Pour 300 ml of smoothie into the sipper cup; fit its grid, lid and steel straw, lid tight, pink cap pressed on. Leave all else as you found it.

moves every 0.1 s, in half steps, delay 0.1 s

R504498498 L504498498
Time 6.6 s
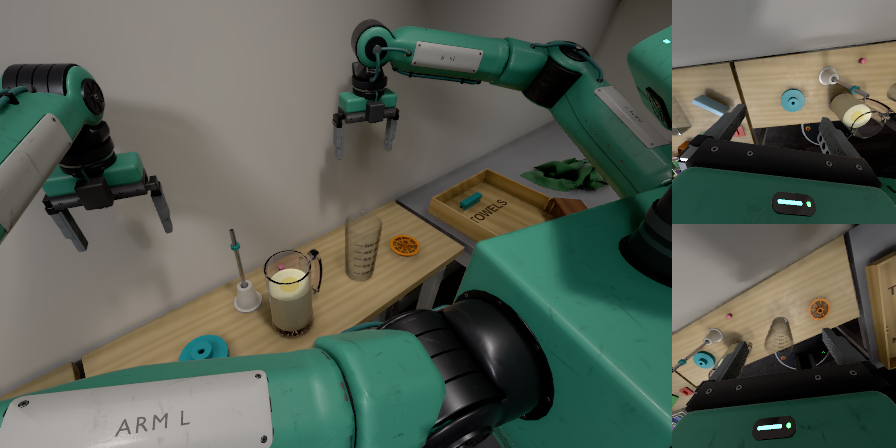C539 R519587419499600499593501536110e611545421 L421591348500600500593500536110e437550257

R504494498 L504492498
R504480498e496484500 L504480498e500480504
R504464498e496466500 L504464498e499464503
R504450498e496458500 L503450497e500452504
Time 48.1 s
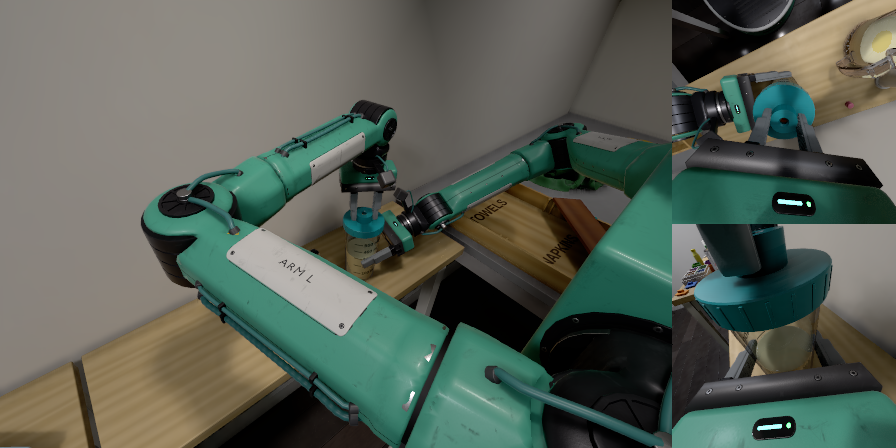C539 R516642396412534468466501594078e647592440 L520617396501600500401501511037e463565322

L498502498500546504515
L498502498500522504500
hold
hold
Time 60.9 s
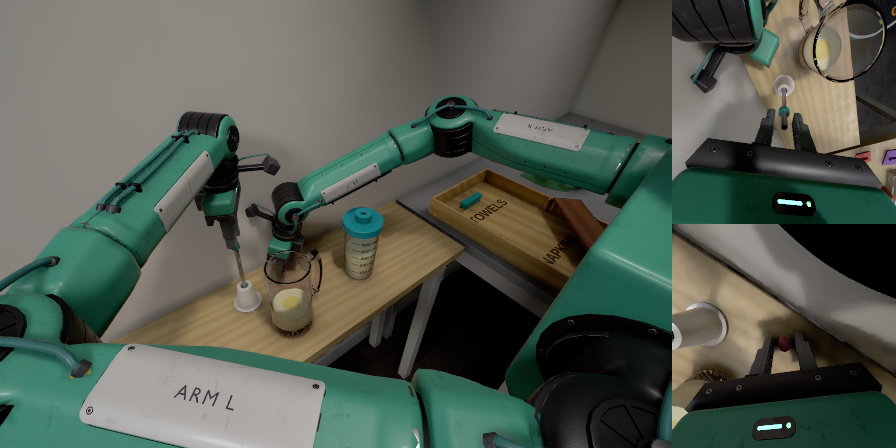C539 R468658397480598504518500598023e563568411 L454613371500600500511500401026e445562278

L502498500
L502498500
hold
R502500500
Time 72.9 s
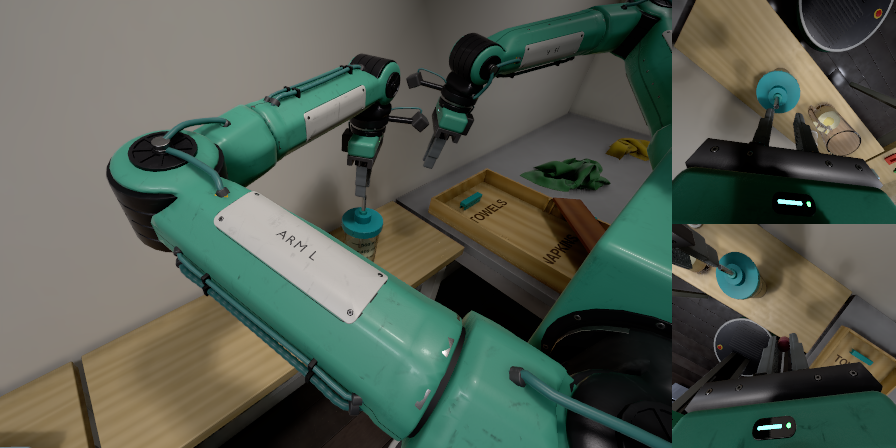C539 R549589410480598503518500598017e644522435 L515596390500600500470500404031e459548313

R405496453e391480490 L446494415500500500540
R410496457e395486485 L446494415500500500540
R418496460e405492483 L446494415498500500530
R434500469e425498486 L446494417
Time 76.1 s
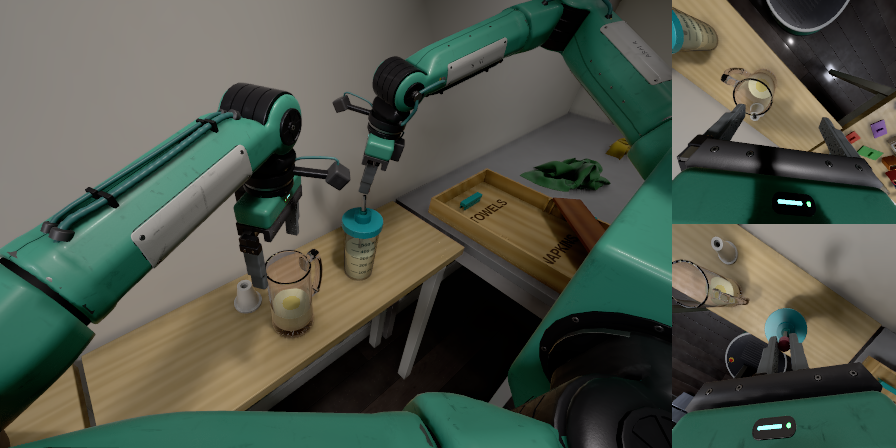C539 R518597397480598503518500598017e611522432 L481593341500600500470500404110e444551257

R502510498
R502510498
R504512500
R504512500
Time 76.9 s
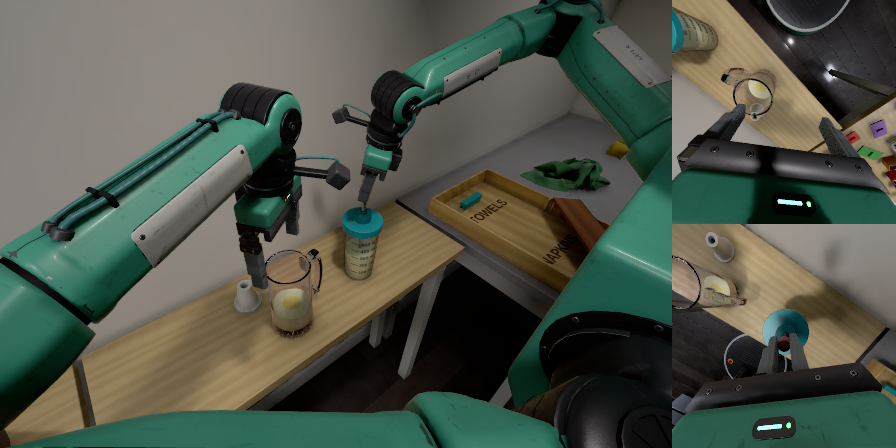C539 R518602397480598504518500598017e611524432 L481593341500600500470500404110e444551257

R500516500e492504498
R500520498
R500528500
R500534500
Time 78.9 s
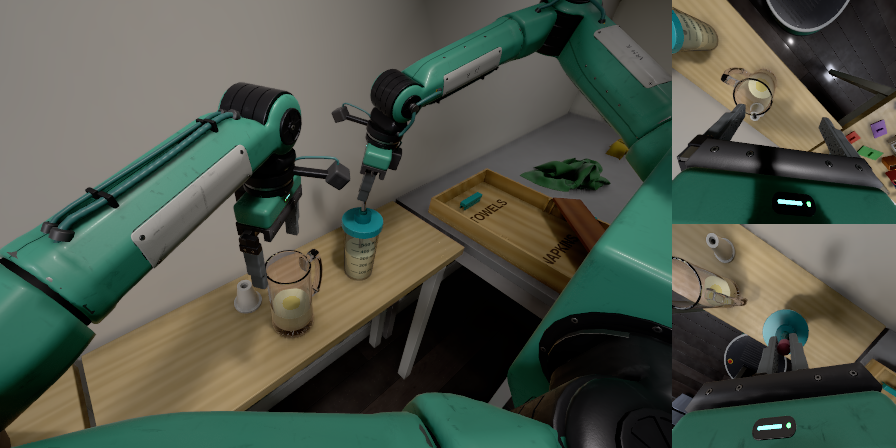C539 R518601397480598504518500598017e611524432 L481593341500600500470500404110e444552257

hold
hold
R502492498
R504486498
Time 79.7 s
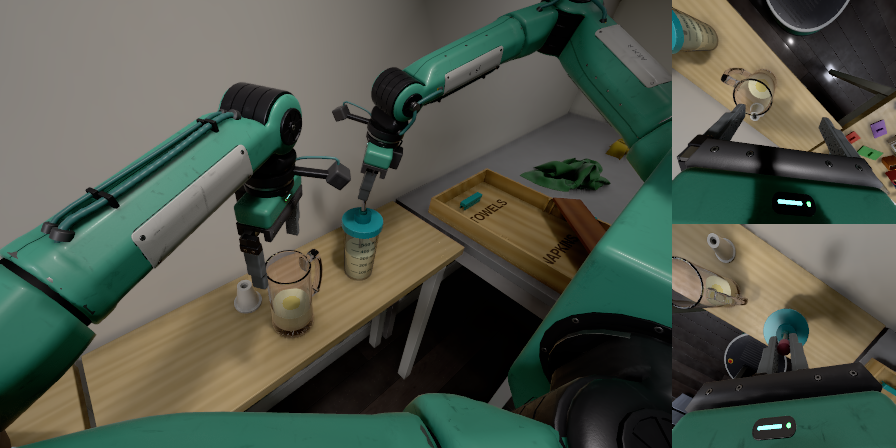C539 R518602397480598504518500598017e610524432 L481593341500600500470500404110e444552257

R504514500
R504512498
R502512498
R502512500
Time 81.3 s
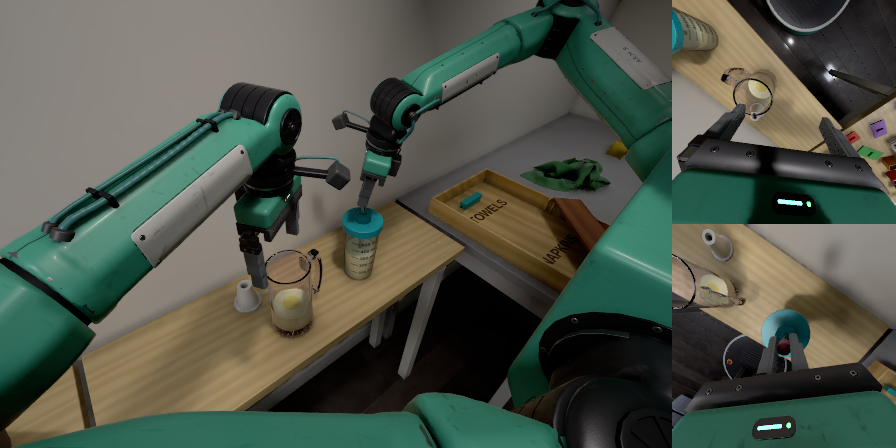C539 R518605397480598504518500598017e610525432 L481593341500600500470500404110e444552257

hold
R502496500
hold
hold
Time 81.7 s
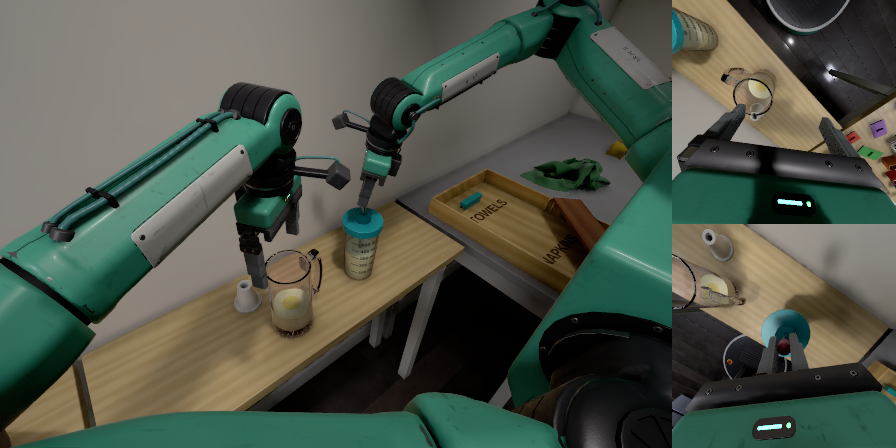C539 R518604397480598504518500598017e610525432 L481593341500600500470500404110e444552257

hold
R502500498
R502502498500498500516
R504502500
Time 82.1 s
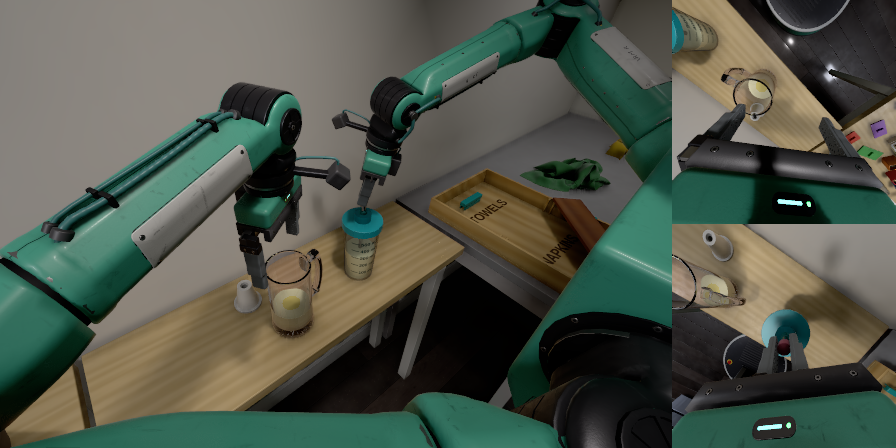C539 R518604397480598504518500598017e610525432 L481593341500600500470500404110e444552257

hold
hold
hold
hold
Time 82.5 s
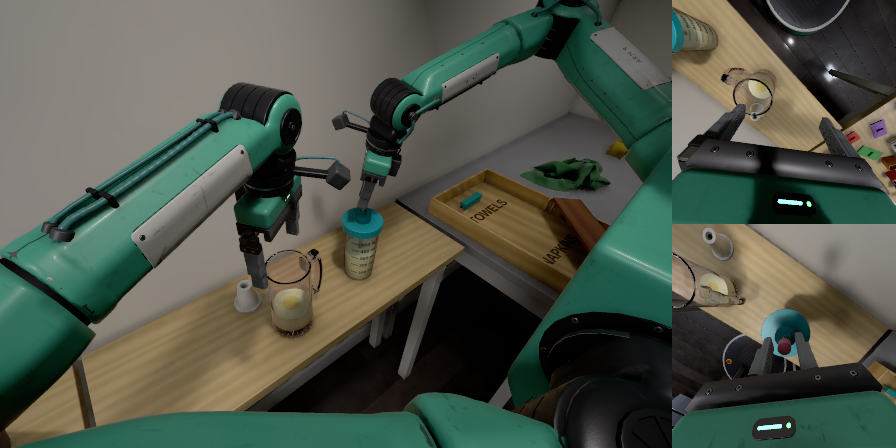C539 R518605397480598503518500598033e610525432 L481593341500600500470500404110e444552257

hold
hold
hold
R502488498
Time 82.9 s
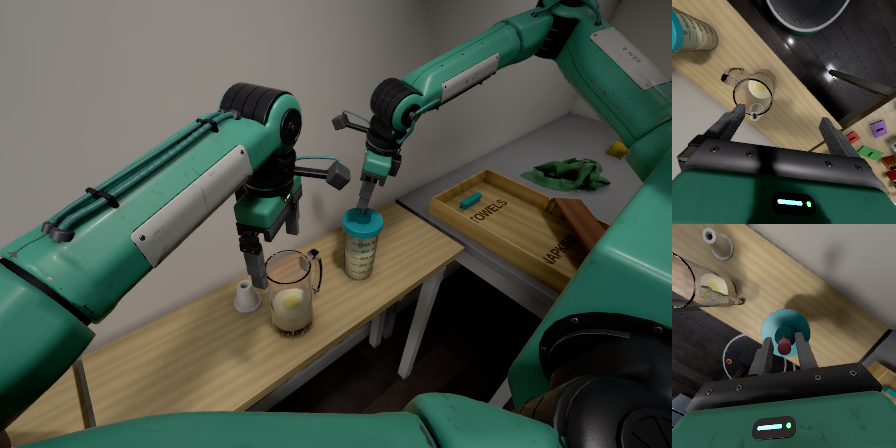C539 R518605397480598503518500598033e610525432 L481593341500600500470500404110e444552257

R502474498
R502466500
R504464502500502498500
R504474500499502490500
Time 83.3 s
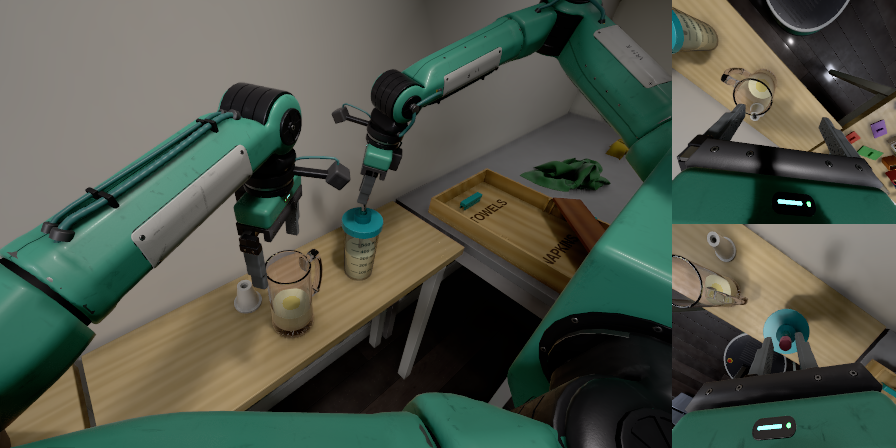C539 R518599397480598503518500598033e611522432 L481593341500600500470500404110e444552257

R506488498497500480500
R506494498497500478500e469496488
R506494500497500480500
R506494500497500484500
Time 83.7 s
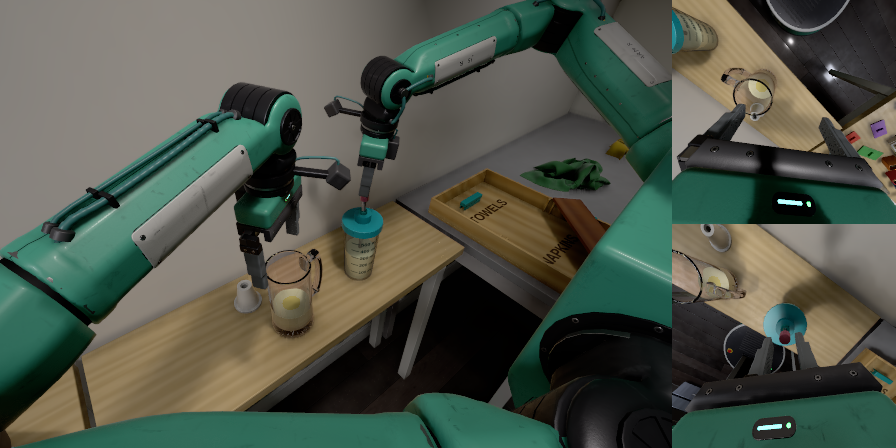C539 R518597397491600502518500598033e607521430 L481593341500600500470500404110e444552257

R504496498497500490500
R504498500
R504498500
hold
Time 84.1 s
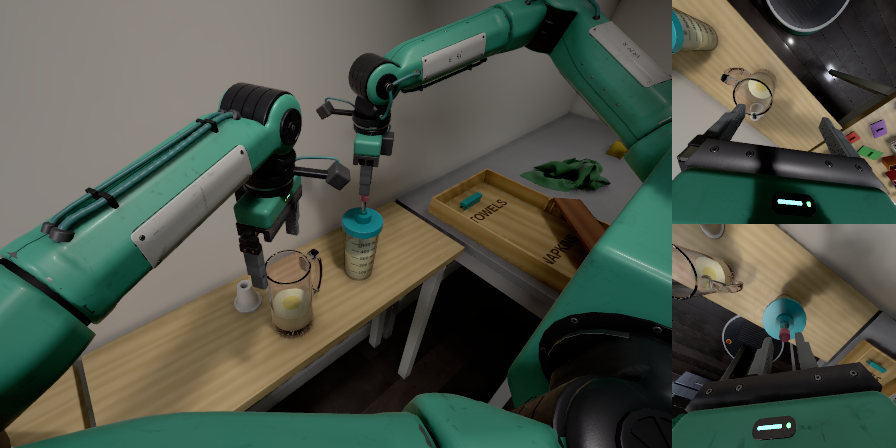C539 R519596397500600500518500598033e604521429 L481593341500600500470500404110e444552257

hold
R504498500500500500467
hold
hold
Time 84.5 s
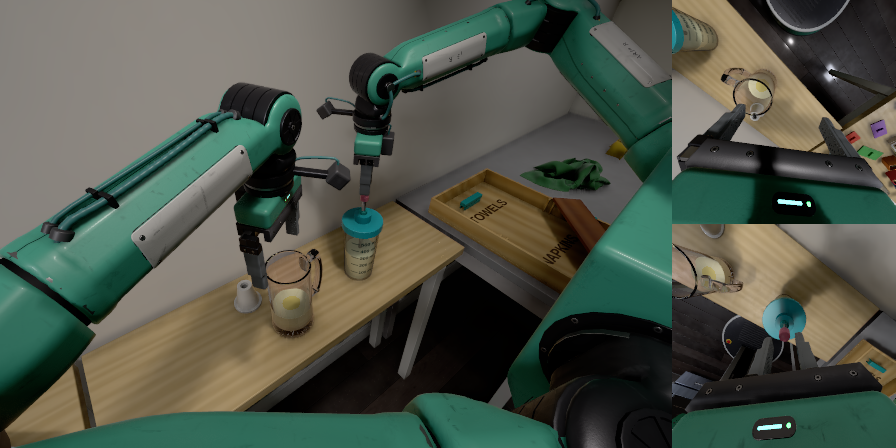C539 R519596397500600500518500598022e604521429 L481593341500600500470500404110e444552257

hold
hold
hold
R502500500
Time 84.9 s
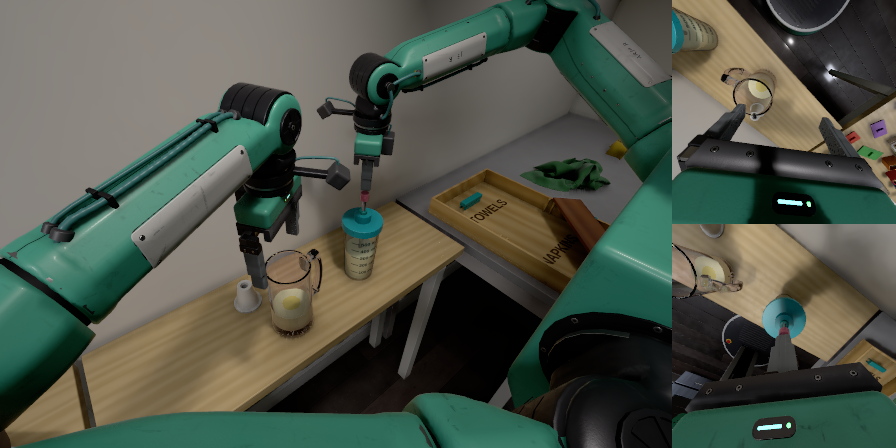C539 R519596397500600500518500598000e604521429 L481593341500600500470500404110e444552257

R504502502
R504504500
R504506500
R504510500
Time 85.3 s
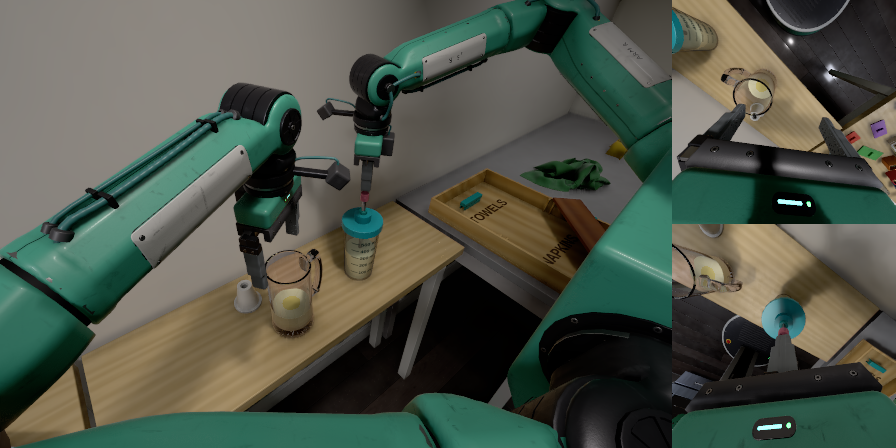C539 R519597397500600500518500598000e604522429 L481593341500600500470500404110e444552257

R502512500
R502514500
R502518500
R504526500
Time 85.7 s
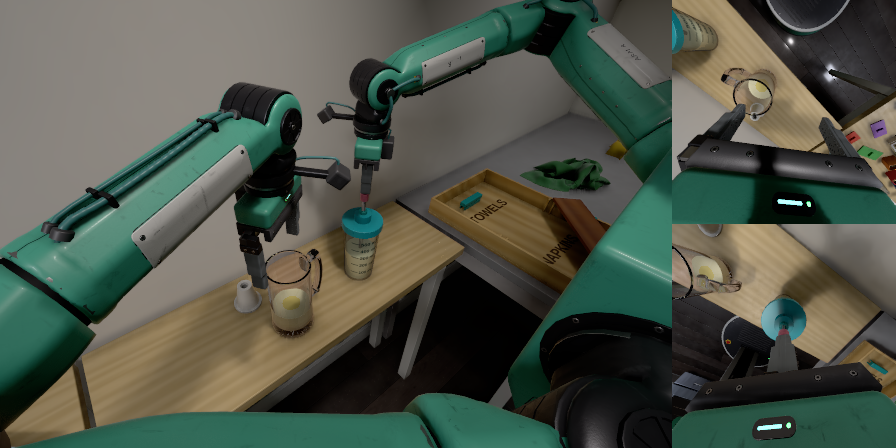C539 R519598397499600500518500598000e604523429 L481593341500600500470500404110e444552257

R504534500
R504538500e486514501
R504542500
R504544500
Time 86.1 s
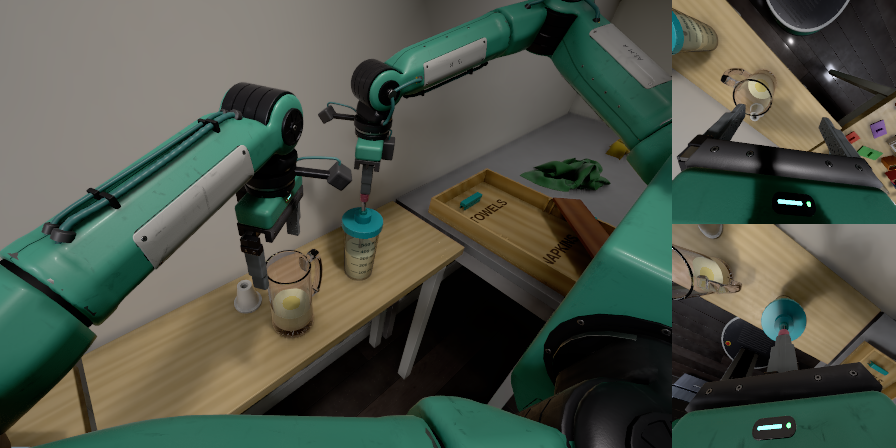C539 R519599397498600501518500598000e604522429 L482593341500600500470500405110e444552257

R504544500
R504538500
R504526500
R504512500
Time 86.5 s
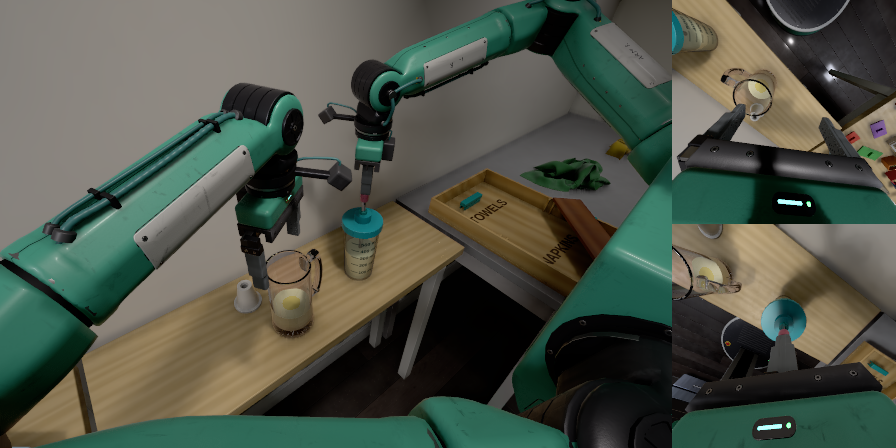C539 R519599397498600501518500598000e604523429 L481593341500600500470500404110e444552257

R502500500
R502490500
R504484498
R504484496500500500533
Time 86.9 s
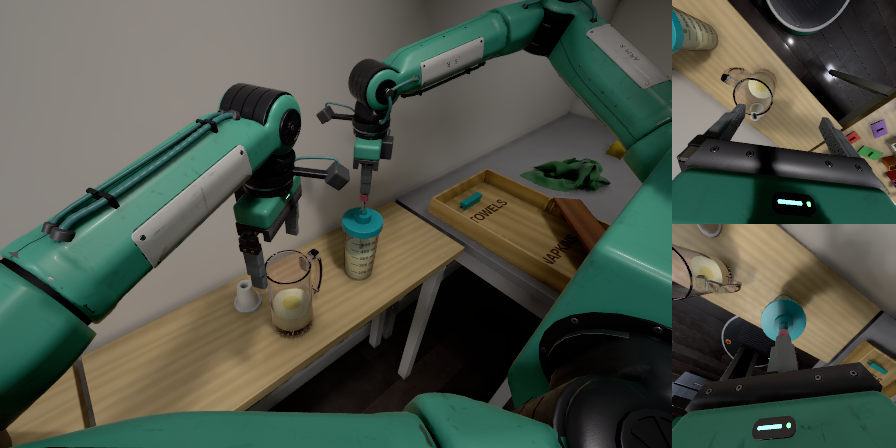C539 R519598397500600500518500598000e604522429 L481594341500600500470500404110e444552257

R502490498
hold
hold
hold
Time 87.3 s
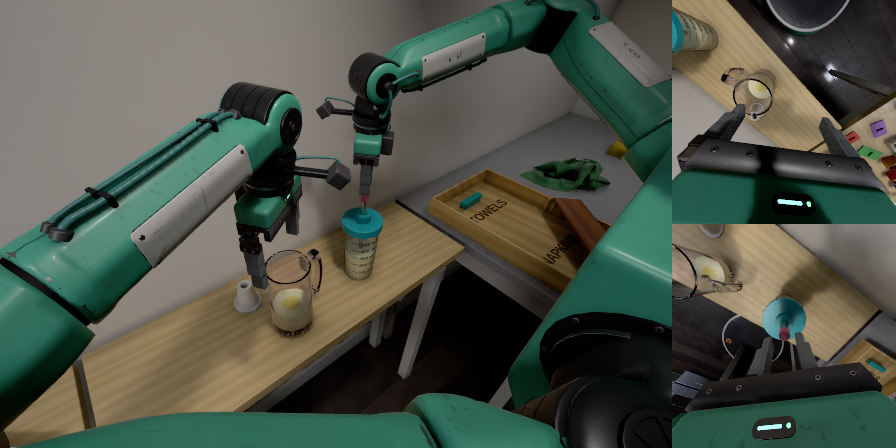C539 R519596397500600500518500598033e604522429 L481593341500600500470500404110e444551257

hold
hold
hold
R504510498
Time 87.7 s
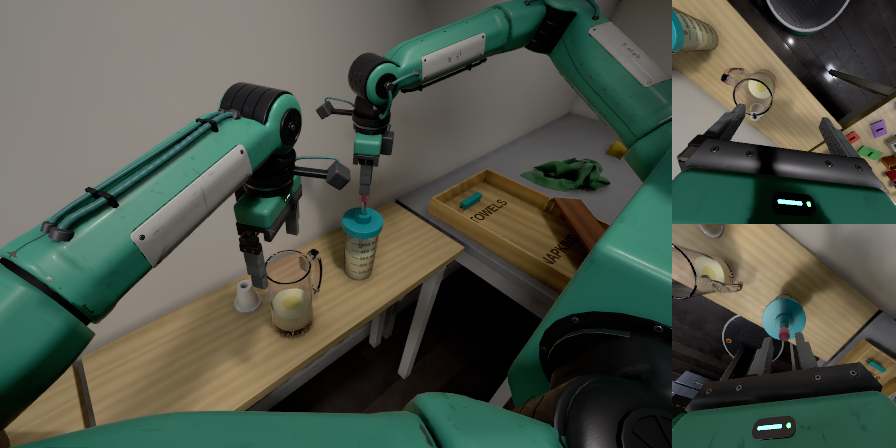C539 R519596397500600500518500598033e604522429 L481593341500600500470500404110e444551257

R504522498
R504526500e492508500
R504522500
R504512500
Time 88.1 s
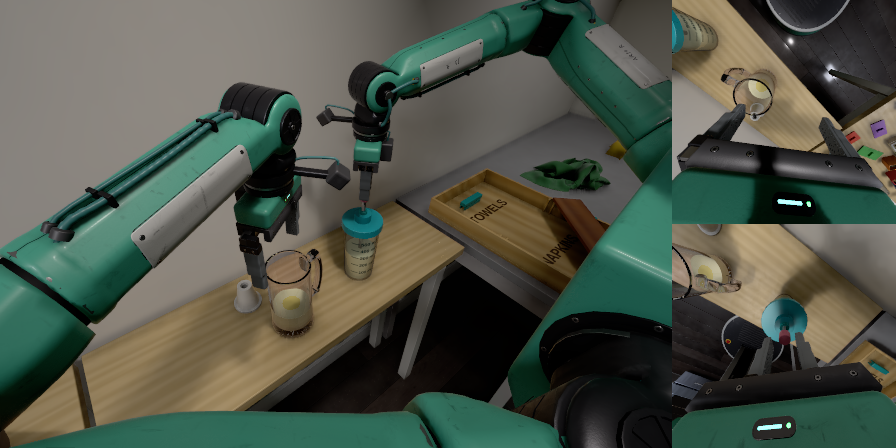C539 R519601397500600500518500598033e603523429 L481593341500600500470500404110e444551257

R502506500
hold
hold
R504498500500500500476
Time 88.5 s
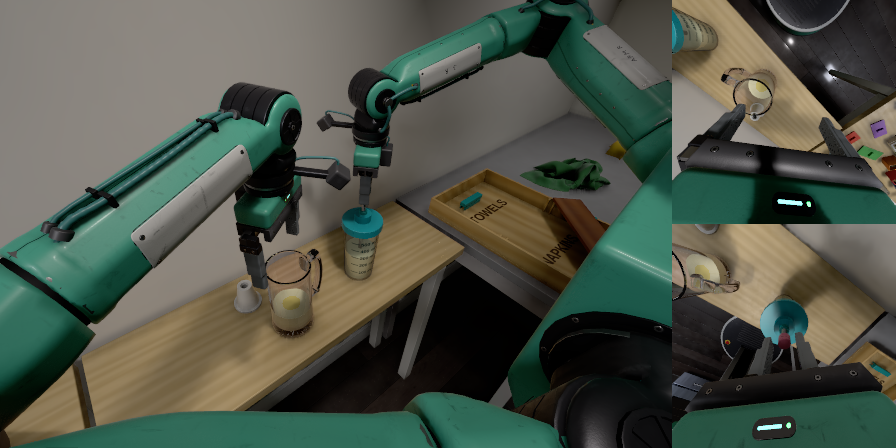C539 R519602397500600500518500598033e603524429 L481593341500600500470500404110e444551257

hold
hold
hold
hold
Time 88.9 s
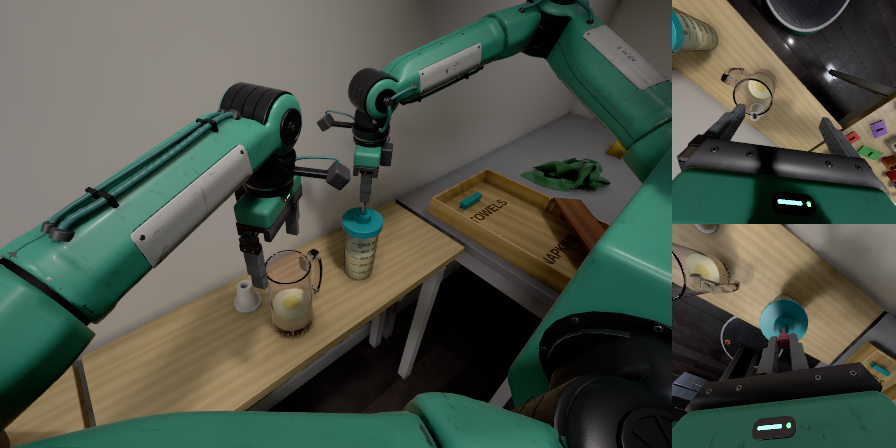C539 R519602397500600500518500598017e603524429 L481593341500600500470500404110e444551257

hold
hold
hold
hold
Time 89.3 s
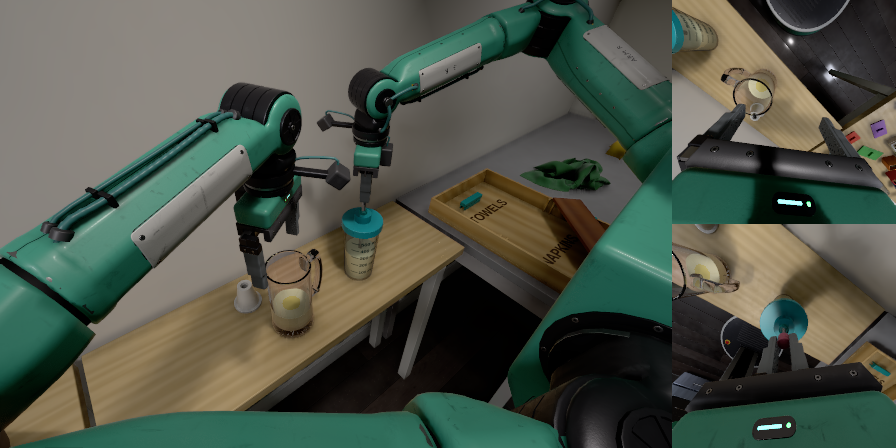C539 R519602397500600500518500598017e603524429 L481593341500600500470500404110e444551257

hold
R502496500
R502492500
R502490498
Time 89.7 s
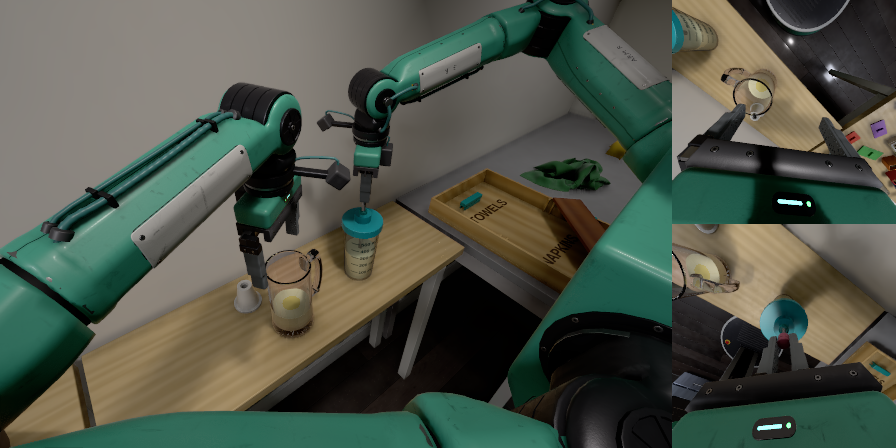C539 R519602397500600500518500598017e603523429 L481593341500600500470500404110e444551257

hold
hold
hold
hold
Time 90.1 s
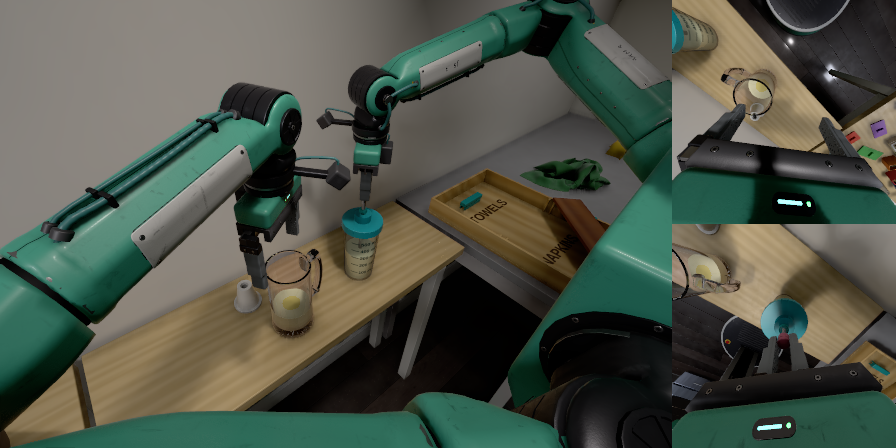C539 R519601397500600500518500598017e603523429 L481593341500600500470500404110e444551257

hold
hold
R504502500
R504504500
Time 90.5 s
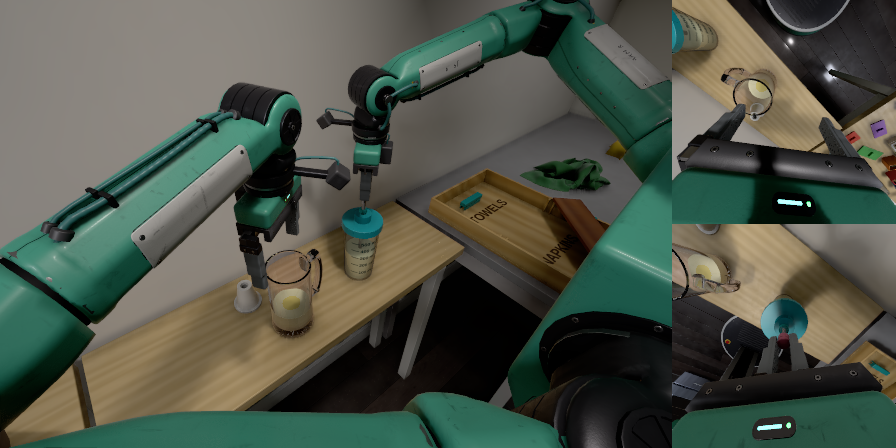C539 R519601397500600500518500598017e603523429 L481593341500600500470500404110e444551257

R502504500
R502504500
hold
R504500500500500500518
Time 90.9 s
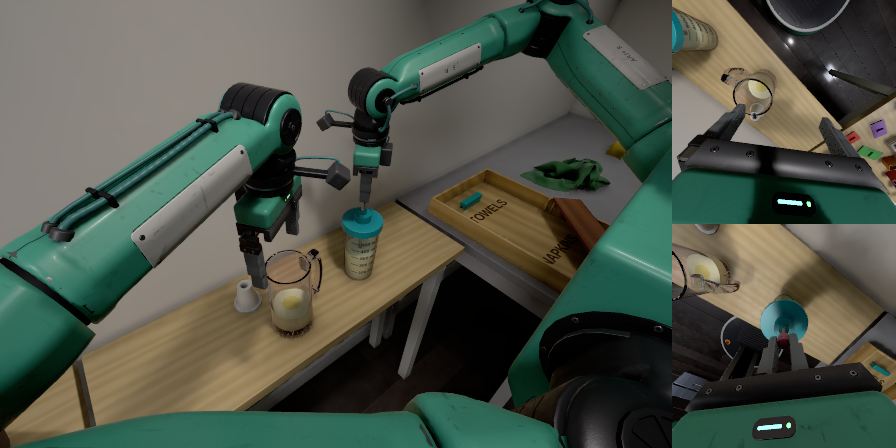C539 R519602397500600500518500598017e603524429 L481593341500600500470500404110e444551257

R504502500
hold
R502500500
hold
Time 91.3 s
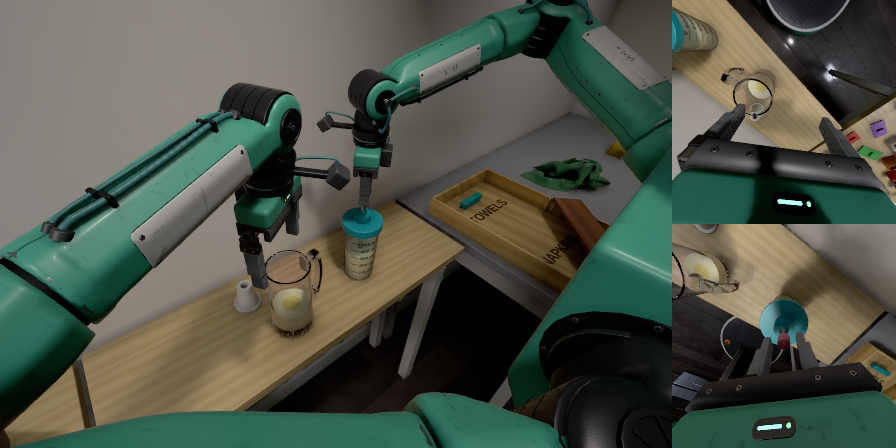C539 R519602397500600500518500598035e603524429 L481593341500600500470500404110e444551257

hold
hold
hold
R502484498
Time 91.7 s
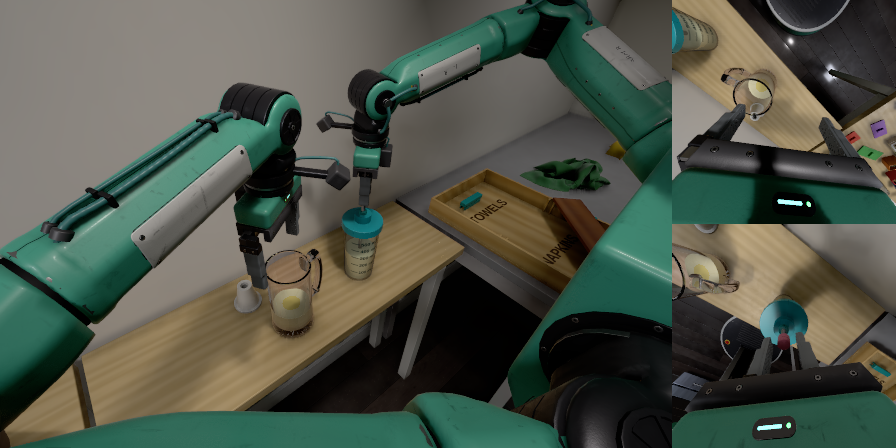C539 R519602397500600500518500598035e603524429 L481593341500600500470500404110e444551257

R504468500
R510456501
R520452503
R549466510e546482508
